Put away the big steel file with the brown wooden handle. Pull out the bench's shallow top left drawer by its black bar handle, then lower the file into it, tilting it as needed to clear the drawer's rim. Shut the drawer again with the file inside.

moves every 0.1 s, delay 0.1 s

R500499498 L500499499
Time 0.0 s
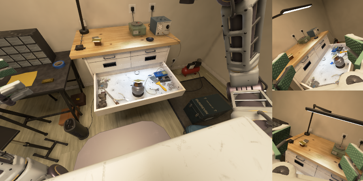C551 R526504378439507579579507561112e619580311 L411548304562507578577511438112e415632235

R500501498 L500501499
R500506499e499508501 L500507498e500508500
R500514499e499516501 L500515498e499516501
R500522499e499523500 L500522499e500522500
R500525499e500526498 L499525500e504523497
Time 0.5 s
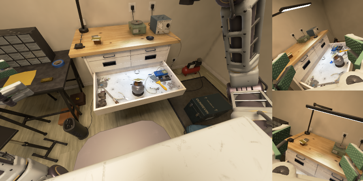C551 R527505378439507579579507561112e619580311 L411549304562507578577511438112e416632234

R500522499e500523498 L500523499e503522498
R500518498e499520501 L500519498e499520501
R500518498e499520502 L500518498e498520502
R499520499e499521501 L499519499e499521500
R500519499e499521501 L500519499e499520500
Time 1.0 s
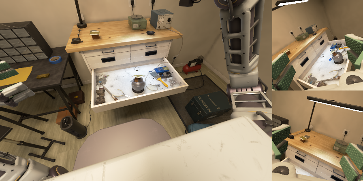C551 R526506378439507579579507561112e619581310 L411550304562507578577511438112e417633234

R500517499e499520501 L500518499e498520501
R500513498e498517504 L500514499e495518505
R500506498e498510504 L500506499e494511505
hold
hold
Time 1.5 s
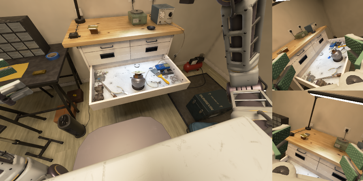C551 R527504378439507579579507561112e619579311 L411547304562507578577511438112e415632235

hold
hold
R492513497498500498460
R484528496496499496460
R478540494494499495460
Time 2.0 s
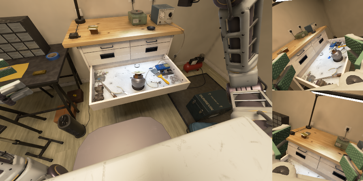C551 R523510377439511578579506561102e619581311 L411548304562507578577511438112e415632235

R475545493493498494460
R474548492492498494475
R474548492492498494500
R474548492492498493500
R474548492492498493500
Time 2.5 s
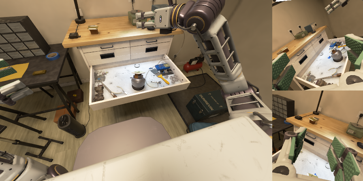C551 R510536374439529574578506562059e616586310 L411548304562507578577511438112e415632235

R474548492493498493500
R474548492493498493500
R474547492492498494500
R475547493492499494500
R475547492492498494500
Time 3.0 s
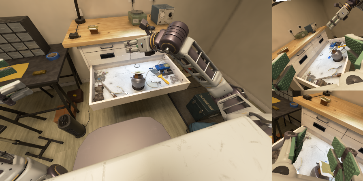C551 R496563371441546567577506564059e609593311 L411548304562507578577511438112e415632235

R475547492492498493500
R475548492492498493500
R474547492492498494500
R474548493492499494500
R474547493493499494500
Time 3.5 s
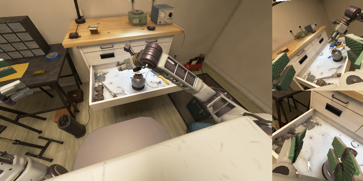C551 R482589367446562557576506565059e599601312 L411548304562507578577511438112e416632235

R475547492493498494500
R475547492492498494500
R475547492492498494500
R475547492492498494500
R475547492493498494500
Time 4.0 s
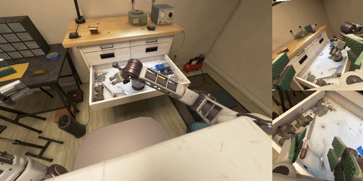C551 R468616364452575545574507567059e586607313 L411548304562507578577511438112e416632235

R476545492493498494500
R480536494494499495500
R486526495496499496500
R493513497498499498500
R499503499
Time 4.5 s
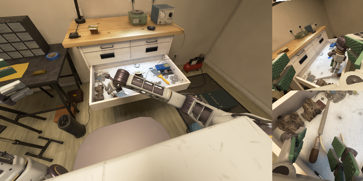C551 R458634361458583537573507568059e576610312 L411548304562507578577511438112e416632235

hold
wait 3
R501498499
R502497499
hold
hold
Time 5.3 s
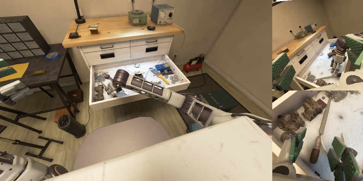C551 R459634361458583537573507568059e576610313 L411548304562507578577511438112e416632235

hold
R503512501497501500475
R505526503495501500500
R504531502 L501499499
R502528499499500501500
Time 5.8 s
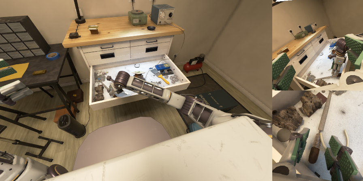C551 R460643362458584534574510567034e577612311 L411548304562507578577511438112e416632235

R500523498
R500517498
R500509499
Re497503497
hold
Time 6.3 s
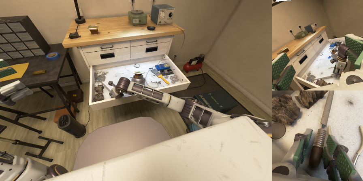C551 R460651362458584534574510567034e577614308 L411548304562507578577511438112e416632235

R501498499500500500465
hold
hold
hold
hold
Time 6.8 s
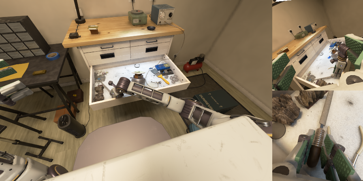C551 R460651362458584533574510567024e577615308 L411548304562507578577511438112e416632235

hold
R500486499
R501473500 L502499501500500501460
R504459503500498500500 L506503513501498504460
R509452508500496501500 L511508528502497508460
R517452517501491502500 L516512540502496511460
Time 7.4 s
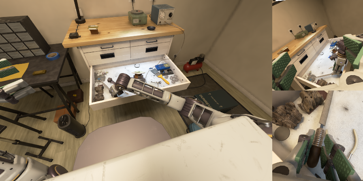C551 R460639363457584533572510568024e578611312 L412549308560509579578515439093e416632235

R524457525503487502500 L517515547502495514462e500500504
R527460529503485503500 L518517550503495515500e500499506
R527460529503485503500 L517517550503496515500e498498507
R528460528503485503500 L517516549504496515500e496497509
R527460528503485503500 L516516549504496515500e496496512
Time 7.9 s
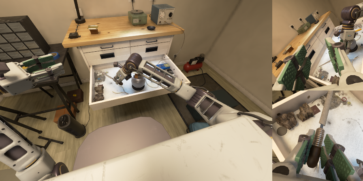C551 R473617376447581525554510584024e589600318 L421559334551520584575537445045e415631238

R527461528503486503500 L516517550504497515500e496495514
R527460529503486503500 L515517550504498514500e497494516
R527461529503486502500 L515518550504499514500e498493518
R527461528503485502500 L515518550505499515500e499493520
R527460528503485502500 L514518550506500515500e499492521
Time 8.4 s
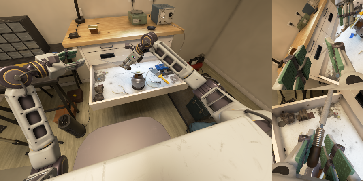C551 R487596392438577513529507596024e593589323 L429569362542526587563560451045e413628246

R527461528503486503500 L514518550506500515500e500491522
R526461528503486503500 L514518550506500515500e501489523
R526461527503486502500 L514517549506501515500e502489523
R525462526503487501500 L513517547507502514500e502488523
R524465525503488501500 L511517546508502514500e503488523
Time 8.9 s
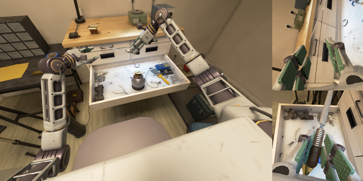C551 R502576407433574499502504600024e587575331 L436579389536528589543580457045e413622258

R520470521503489501500 L511518546508502514500
R515476516502492501500 L512518548508502514500
R508485509502495500500 L512518549509503514500
R503494503 L512518549510503514500
L509516541509503512500e506481525
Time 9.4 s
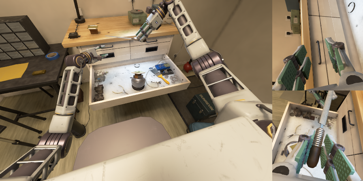C551 R511564416432573490486500599024e581563335 L443590415534524591518593468045e414613271

L507511530508502509500
L504505516505501506500
L501500505
hold
hold
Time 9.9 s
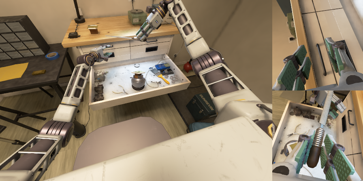C551 R511564416433573491486500599024e581563335 L445595426534520592506597477045e416609276

hold
hold
R499498498
R498498497 L500497498
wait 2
L499498498
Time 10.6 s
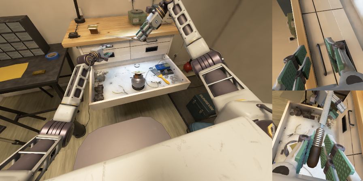C551 R511564416433573491486500599024e581564335 L446595426534520592506597477045e416609276

hold
L499499504500500500481
L497502517
R499498498 L496503527
L497504527
L498503523
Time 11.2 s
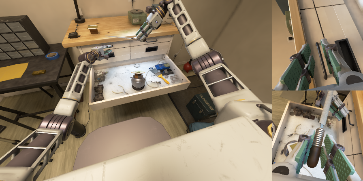C551 R510564416433573491486500599024e581564335 L444597436534520592506597477026e417601284

L499502520
L500501515
L500500506
hold
hold
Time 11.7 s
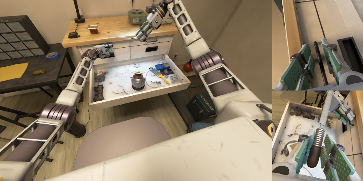C551 R510564416433573491486500599024e581564335 L444598443534520592506597477026e420594289

L499498498500500500474
hold
hold
hold
hold
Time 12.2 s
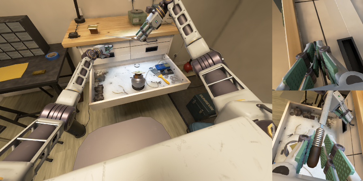C551 R510564416433573491486500599024e581564335 L444599443534520592506597476007e420594289

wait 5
L500496498
L500495497
hold
hold
hold
R489499502502500500500 L503496484
R477500507505499500500 L507496471e495525481
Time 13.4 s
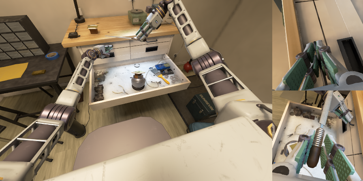C551 R510564416433573491486500599024e580563335 L444599442534520592506597476007e419596287

R467500509507498500500 L509496462e496531474
R463500512509498500500 L510496459
R458502514510498500500 L511496456
R455502515510498500500 L512496453501501500500
R454502515510498500500 L512496452e501527468
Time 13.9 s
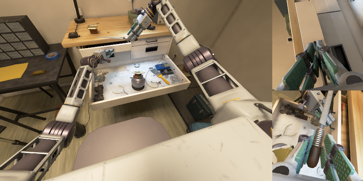C551 R492566423433574498482487597024e565558337 L450599422533521592506597476007e417615270

R454501516511498500500 L512496452e503525468
R459501513510498499500 L511496456501501500500
R468500509508499499500 L508496464
R480499505506500500500 L505496476
R492499501 L501496489
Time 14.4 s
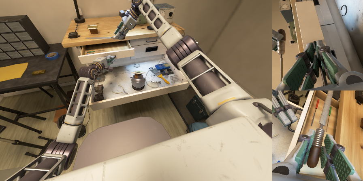C551 R472568432434575506477472593024e547548337 L457598401533520592507597476007e420625256

L499496496
hold
hold
hold
R501509496501499498500
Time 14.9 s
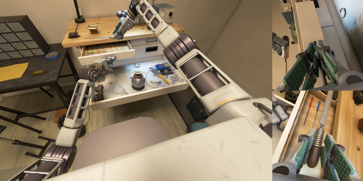C551 R471568433434575508478471593024e546548337 L457598399534520592507597476007e419625255

R501522496501499497500
R501535496502500496500
R501539496503500495500
R501536496503500495500
R501528497502500496500
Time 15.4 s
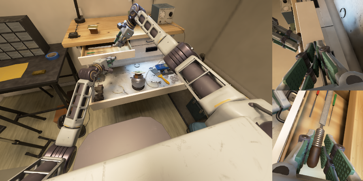C551 R471586432440580510474469592024e549558336 L457598399534520592507597476007e419625255

R501520497
R500515497
R500512497
R500510497
R500505497
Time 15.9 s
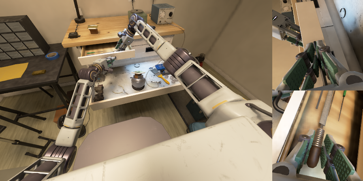C551 R471595432442580510474469591024e550562336 L457598399534520592507597476007e419625255

R501503497
hold
hold
R501503497500500499512
hold
hold
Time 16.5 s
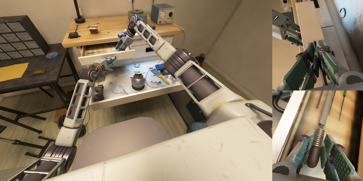C551 R471595432442581511473469591031e549562336 L457599400534520592507597476007e419625256

hold
R503494497
R506478495
R511460492500501501500e509495502
R517450490500501503500e517495502
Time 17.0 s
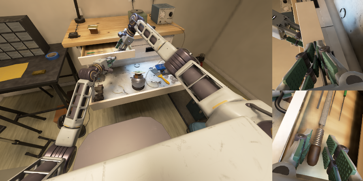C551 R472590431442581510474469591036e553561337 L457598399534520592507597476007e419625255

R525451489498503507534
R534455490497506513500
R536463491497506515500
R531472493497505513500
R519481494497503508500
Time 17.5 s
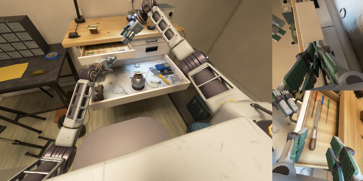C551 R487568427429569514487468594070e573567336 L457598399534520592507597476007e418625255

R507491496
hold
hold
L495496512
L491496526
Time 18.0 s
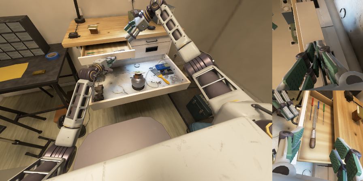C551 R491565426426566514490470595070e575567335 L457598400534520592507597476007e418624257

L488496537
R500499499 L487496540e499477534
L487496542e501474535
L487496541e501470535
L488496541e502467535
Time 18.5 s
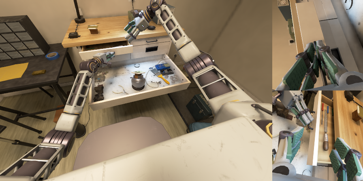C551 R491565426426566514490470595070e575567335 L451599421535520592507597476007e417612274

L488496539e504466534
L490496534e506468530
L492496527e508470525
L494496520
L495495514
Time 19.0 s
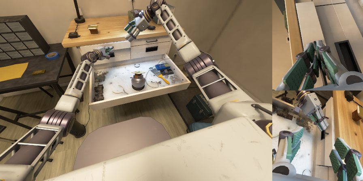C551 R491565426426566514490470595070e575567335 L445599440535520592507597477007e419596287

L497495507
hold
hold
L500495499501500501519
hold
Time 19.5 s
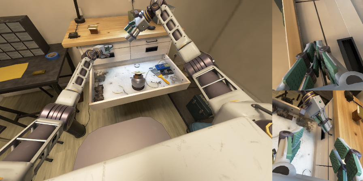C551 R491565426426566514490470595070e575567335 L444599443534520592507597476007e420594289

hold
hold
L500501496
L499498486
L498494474500500500540
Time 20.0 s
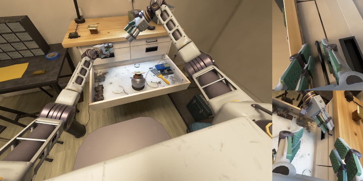C551 R491565426426566513490470595070e575567335 L444598443534520592506597477026e419596288

L495488465500500500540
L492483461500500500540e485525475
R500498499 L488480460500500499529
L486478460
L486478464
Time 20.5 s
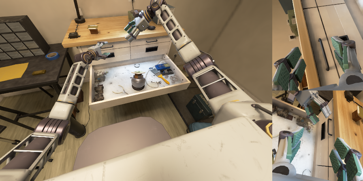C551 R491565426426566513490470595070e575567335 L440590424533520592507597477070e409609274

L488482471
L493488482
L497494492
hold
hold
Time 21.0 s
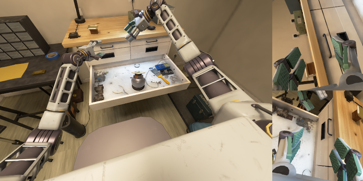C551 R491565426426566514490470595070e575567336 L436584414534519592507597477070e405611269

hold
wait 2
L500499499
L500500499
hold
hold
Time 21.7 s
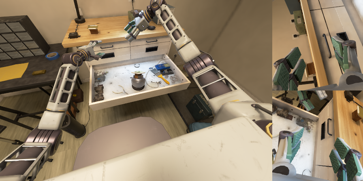C551 R491565426426566514490470595070e575567336 L436585414534519592507597477070e405611269

hold
hold
hold
hold
L500498499
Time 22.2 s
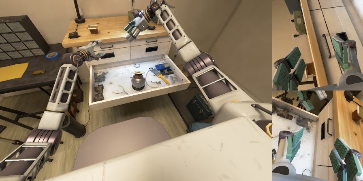C551 R491565426426566514490470595070e575567335 L436585414534519592507597477070e405611269

hold
hold
hold
hold
hold
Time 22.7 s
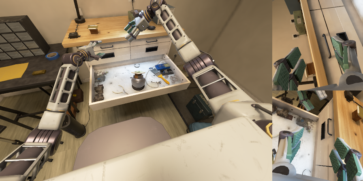C551 R491565426426566514490470595070e575567336 L436585414534520592507597477070e405611269

done
